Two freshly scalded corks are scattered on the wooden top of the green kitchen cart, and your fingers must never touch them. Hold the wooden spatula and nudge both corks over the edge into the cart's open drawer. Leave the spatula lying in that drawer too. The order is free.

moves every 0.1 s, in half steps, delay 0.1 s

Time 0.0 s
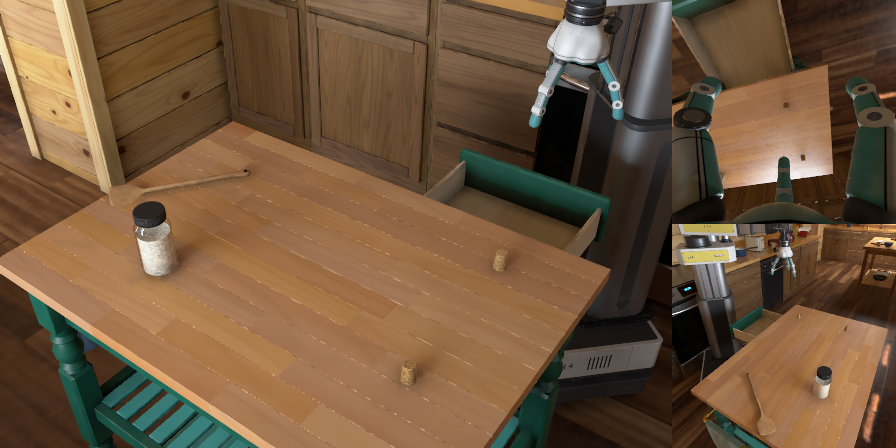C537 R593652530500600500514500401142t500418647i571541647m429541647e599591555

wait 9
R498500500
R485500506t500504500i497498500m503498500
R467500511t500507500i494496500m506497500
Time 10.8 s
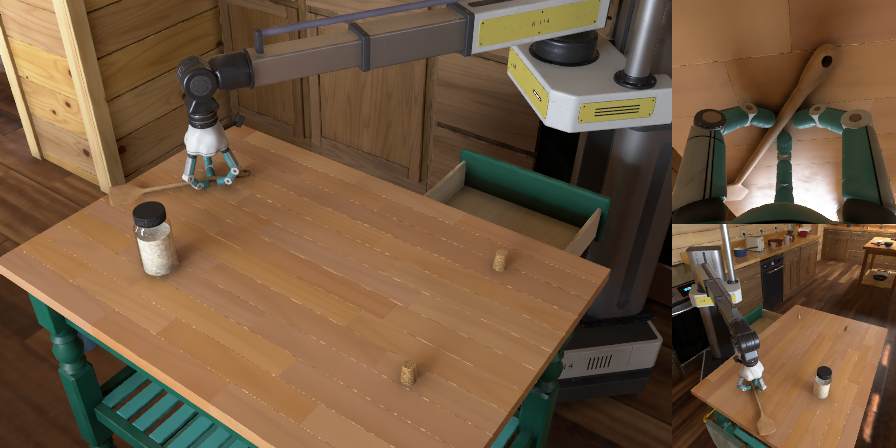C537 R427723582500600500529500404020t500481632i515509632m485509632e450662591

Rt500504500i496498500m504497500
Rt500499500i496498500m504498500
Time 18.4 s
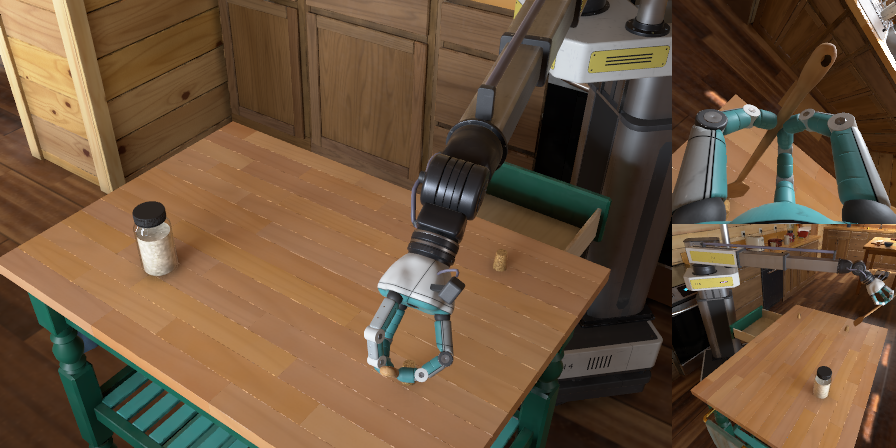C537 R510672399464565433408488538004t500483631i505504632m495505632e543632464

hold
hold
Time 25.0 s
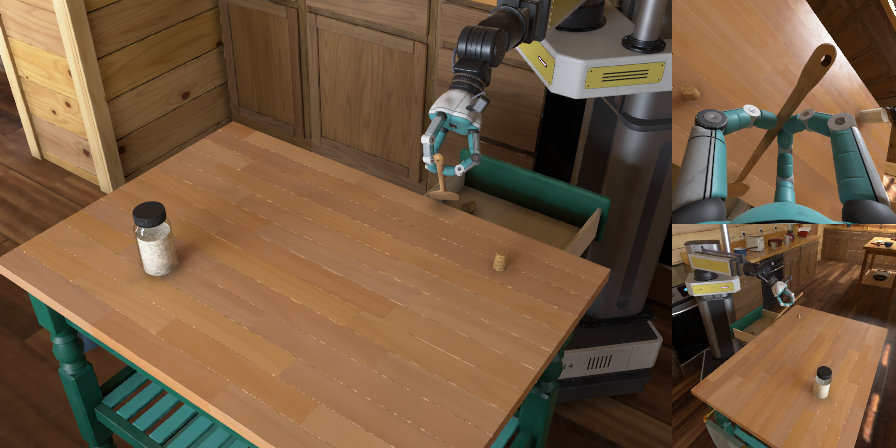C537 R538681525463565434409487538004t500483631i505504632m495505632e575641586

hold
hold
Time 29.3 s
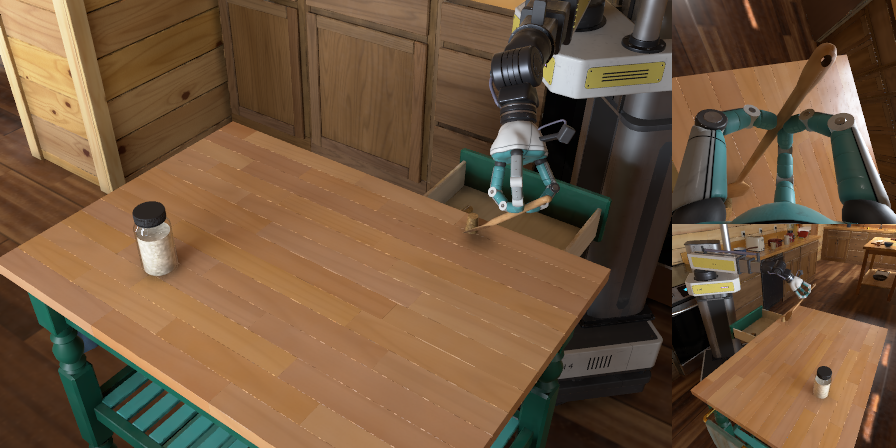C537 R569683498497568427402483488004t500483631i505505632m495505632e583641564

R481500566
R484500556
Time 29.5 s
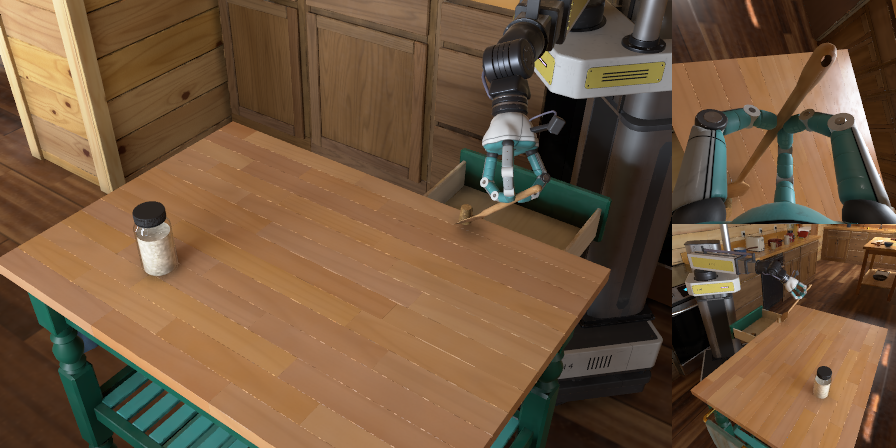C537 R567683505497568427402483488004t500483631i505505632m495505632e581641571

R487502546
R488502537
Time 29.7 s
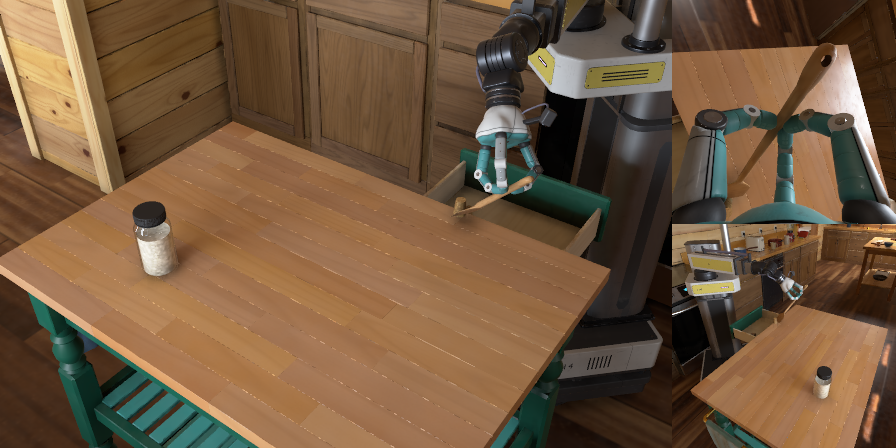C537 R565683512497568427402483488004t500483631i505505632m495505632e580641579

R489502533
R493500527
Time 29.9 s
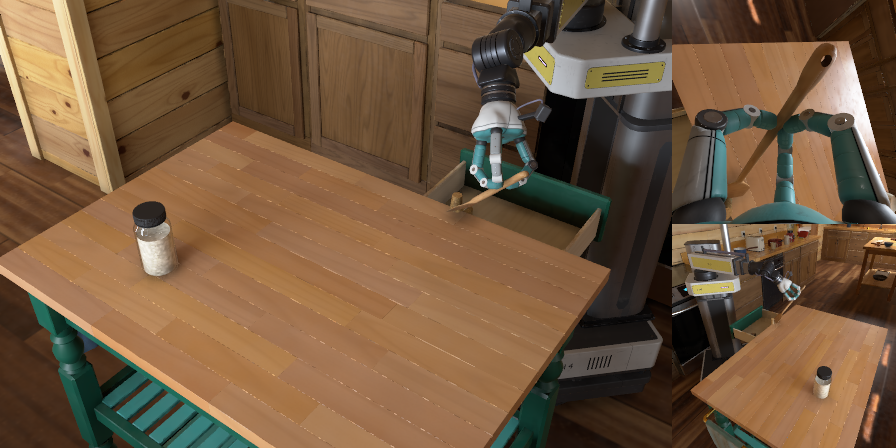C537 R564683516497569427402483488004t500483631i505505632m495505632e579641582

R494500519
R497500510
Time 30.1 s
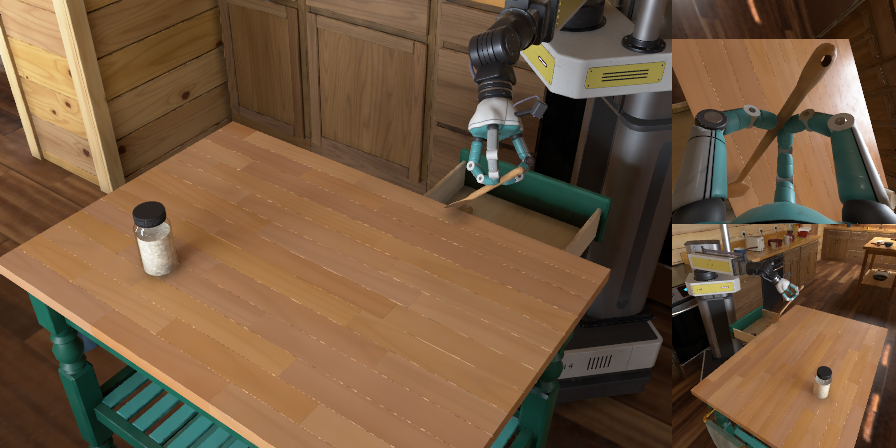C537 R564683517497568427402483488004t500483631i505505632m495505632e579641583

hold
hold
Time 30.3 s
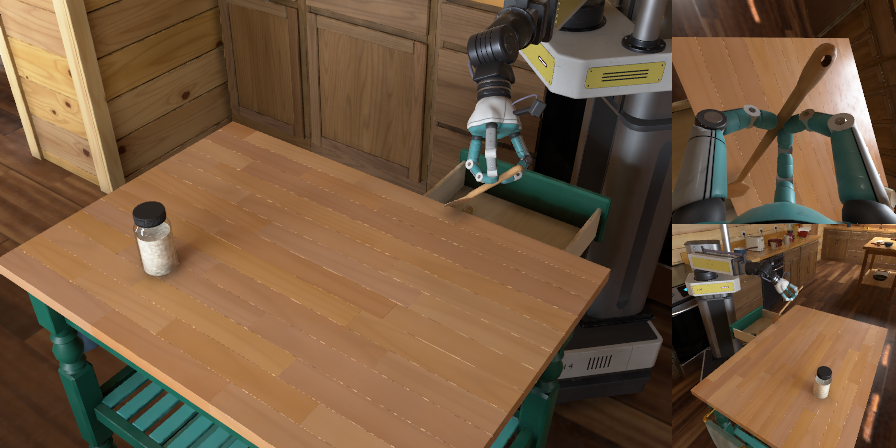C537 R563683518497568427402483488004t500483631i505505632m495505632e579641584

hold
hold
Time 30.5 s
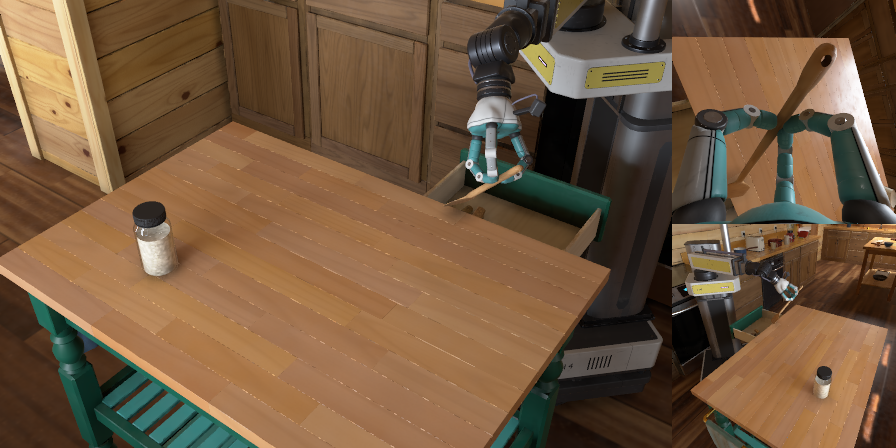C537 R563683518497568427402483488004t500483631i505505632m495505632e579641584

hold
hold
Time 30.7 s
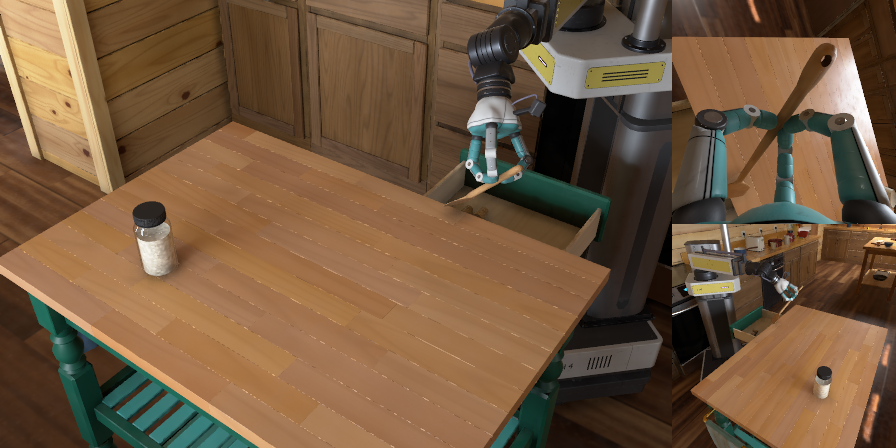C537 R563683518497568427402483488004t500483631i505505632m495505632e579641584

hold
hold
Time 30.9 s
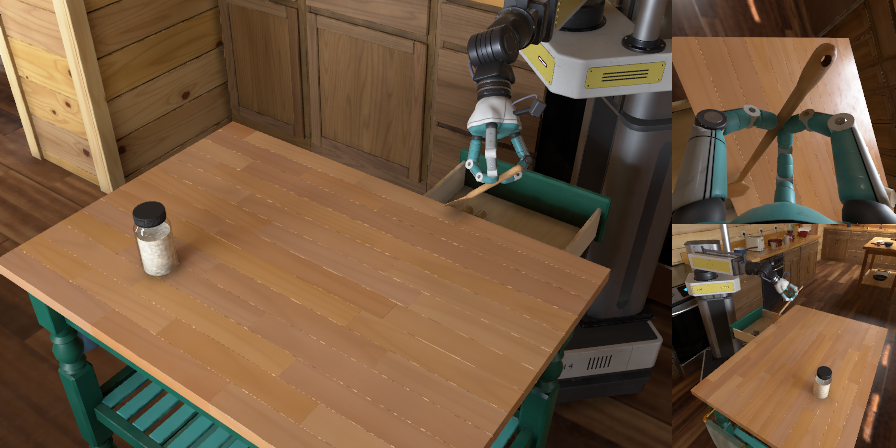C537 R563683518497568427402483488004t500483631i505505632m495505632e579641584

R508508503504494504500
R519516510511488507500
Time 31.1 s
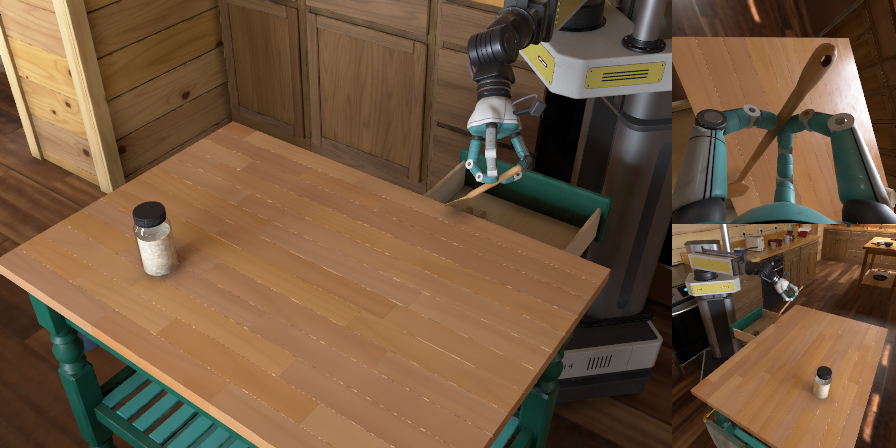C537 R563683518497569427402482488004t500483631i505505632m495505632e579641584

R534528521519478512500
R547538529528468515500
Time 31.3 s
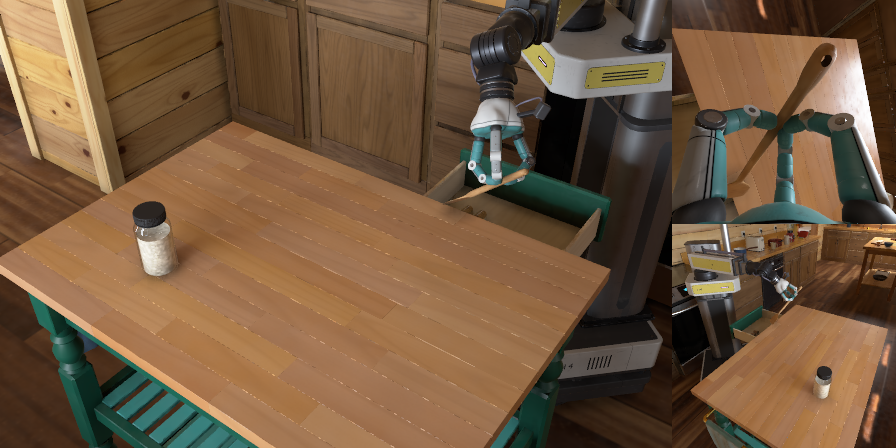C537 R566685520498572431404480481004t500483631i505505632m495505632e580641584

R554544541534460519500
R555546549538454520500
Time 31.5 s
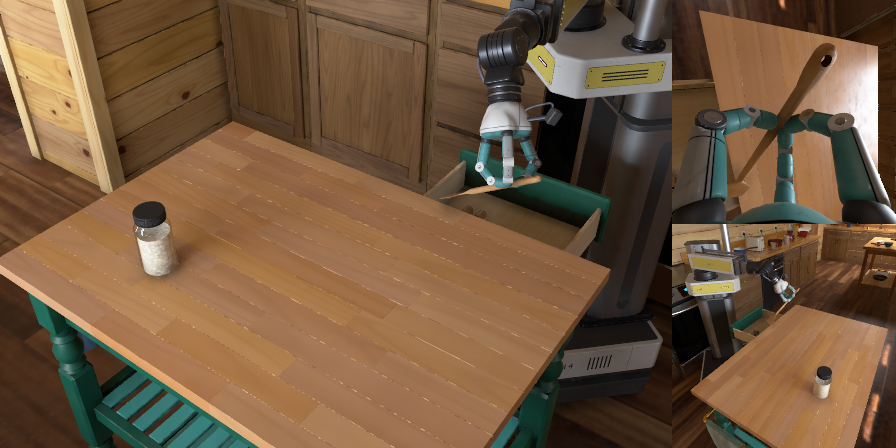C537 R571690523502579439408477467004t500483631i505505632m495505632e582641583

R552544555540454520500
R548540559542454518500
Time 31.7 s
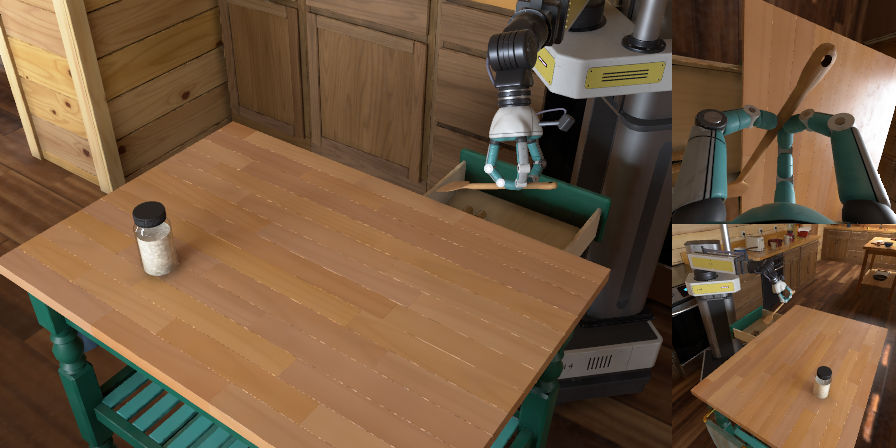C537 R577695529505587451418476449004t500483631i505505632m495505632e585641582

R541534564542454518500
R535526565544454518500
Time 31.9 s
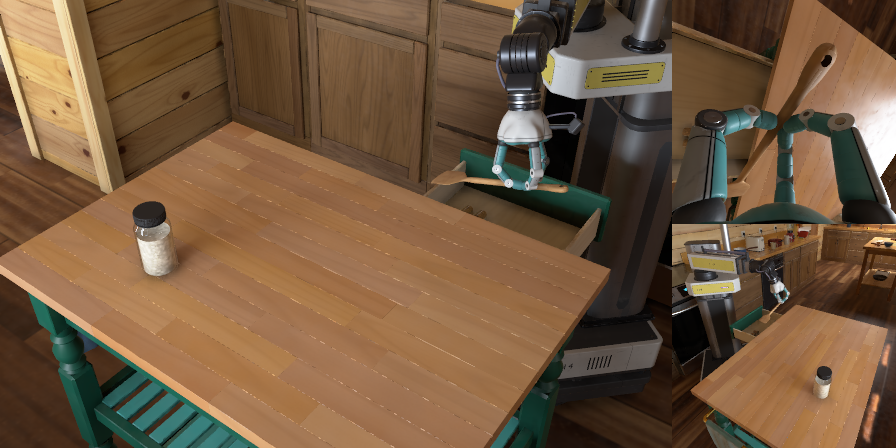C537 R582699536506594466429480433004t500483631i505505632m495505632e589641580

R529520561542458514500
R522512556537464512500
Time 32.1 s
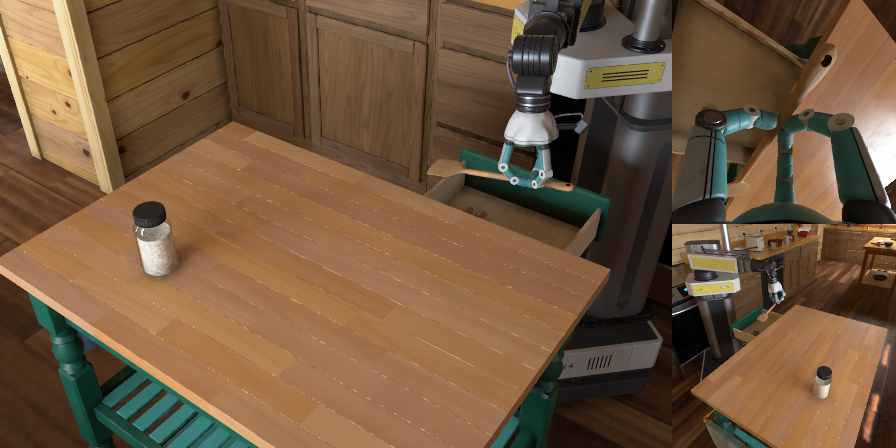C537 R586702543504598481442487419004t500483631i505505632m495505632e593641579

R515504543527474509500
R509500527519484504500
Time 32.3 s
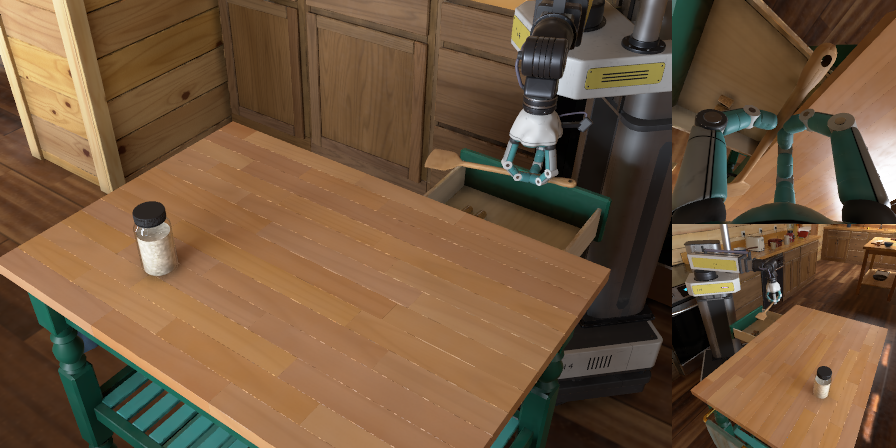C537 R588703549501600494453495412004t500483631i505505632m495505632e595641577

R505500512510492501500
hold
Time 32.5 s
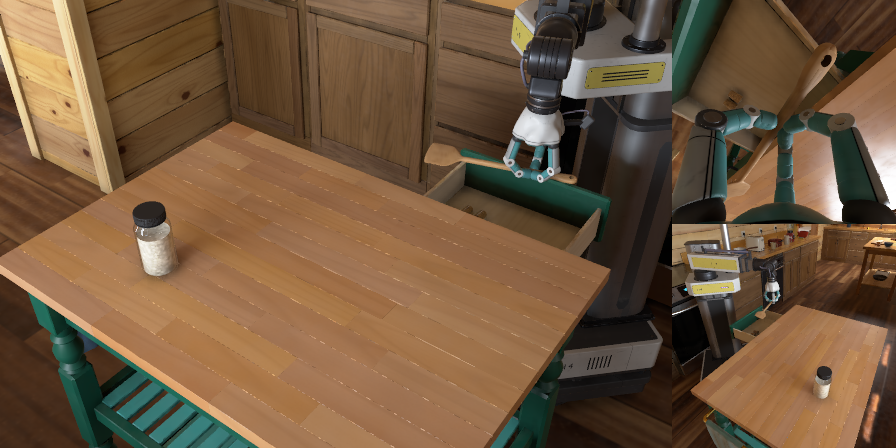C537 R589703552500600499457499410004t500483631i505505632m495505632e597641576

R500500500
hold
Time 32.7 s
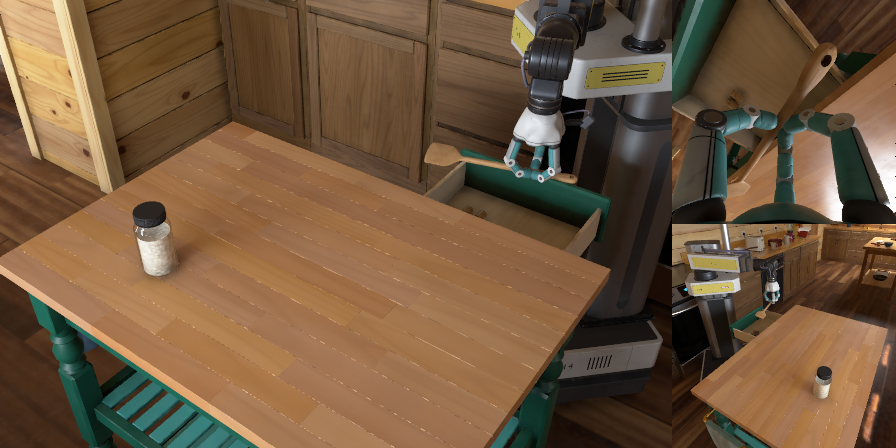C537 R589703552500600500458500409004t500483631i505505632m495505632e597641576

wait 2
R500504500
R500510500e502512500
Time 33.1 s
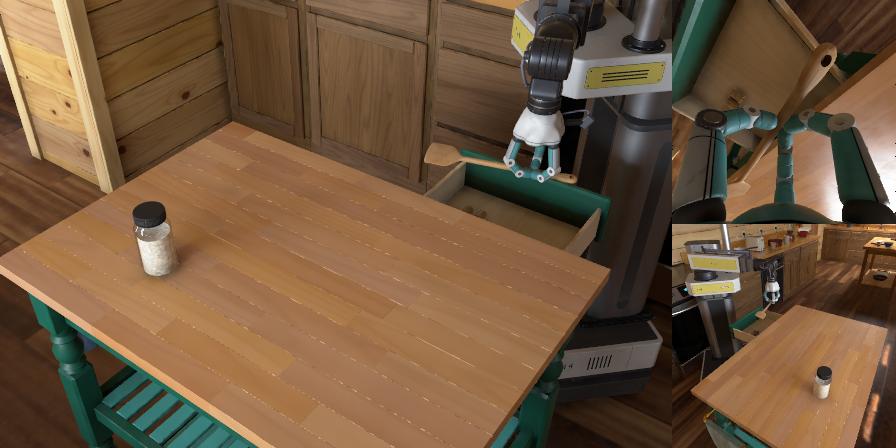C537 R589703552500600500458500409004t500483631i505505632m495505632e597641576

R500520500e502522500
R500532500e502532500
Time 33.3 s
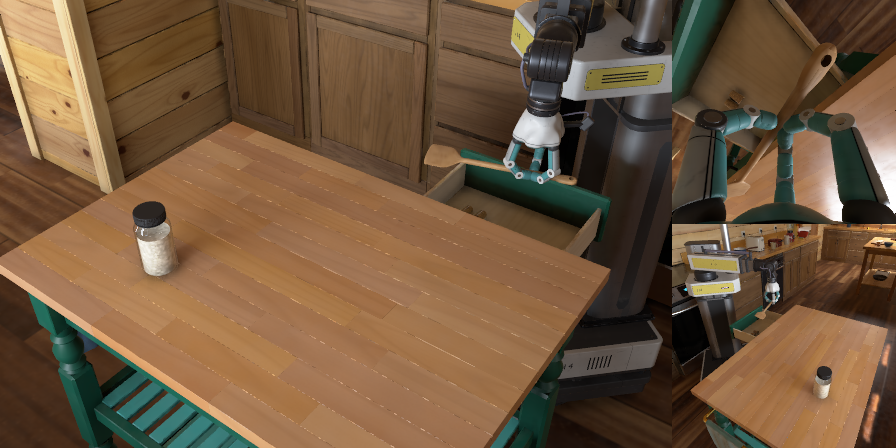C537 R589704552500600500458500409004t500483631i505505632m495505632e597642576

R500544500e500542500
R500554500e500546500
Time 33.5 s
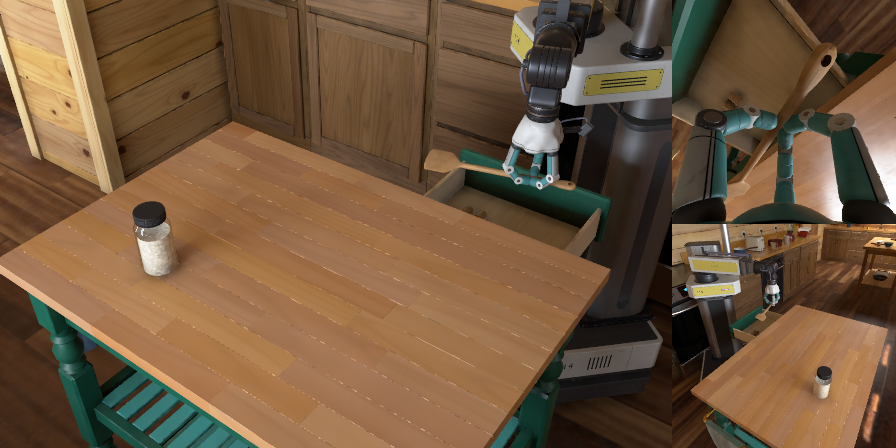C537 R589708552500600500458500409004t500483631i505505632m495505632e597645576

R500558500e500546500
R500558502e500546500
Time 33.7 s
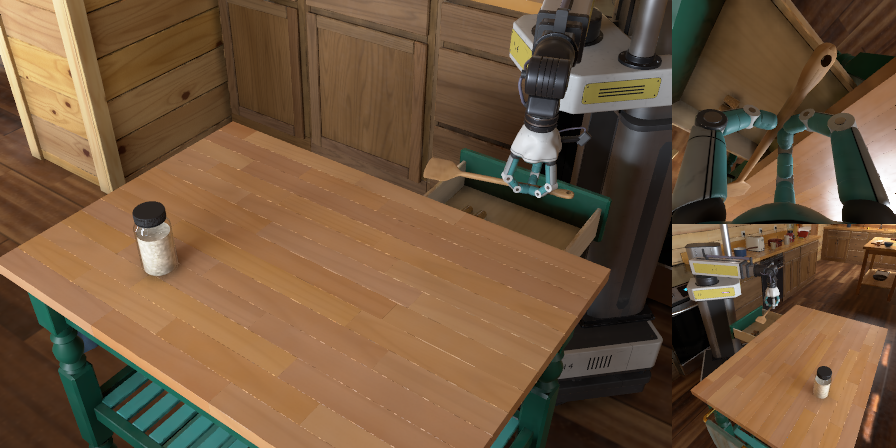C537 R589713552500600500458500409004t500483631i505505632m495505632e597650576

R500558500e500546500
R500558500e500546500
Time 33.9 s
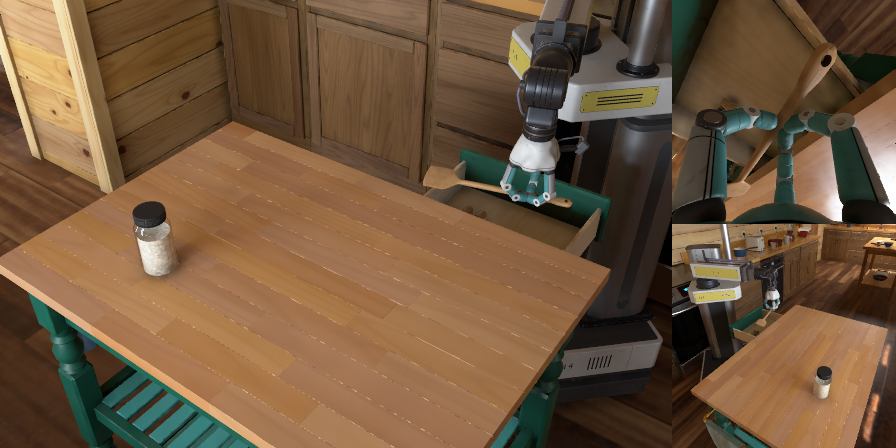C537 R589718552500600500458500409004t500483631i505505632m495505632e597655576

R500560500e500546500
R500560502e500546500
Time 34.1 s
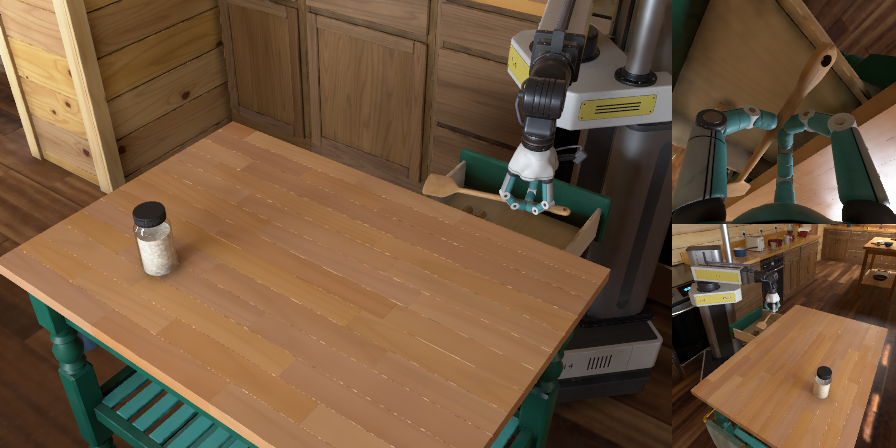C537 R589723552500600500458500409004t500483631i505505632m495505632e597660576

R500558500e500546500
R500558500e500546500
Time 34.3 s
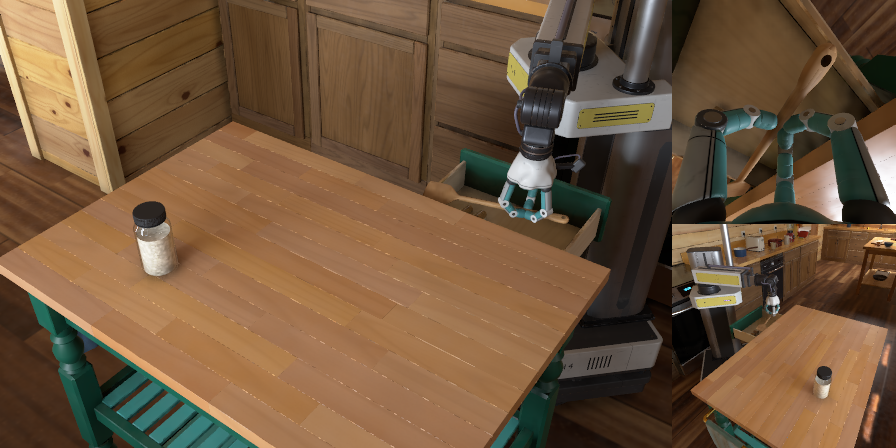C537 R589728552500600500458500409004t500483631i505505632m495505632e597665576

R500558500e500546500
R500560500e500546500
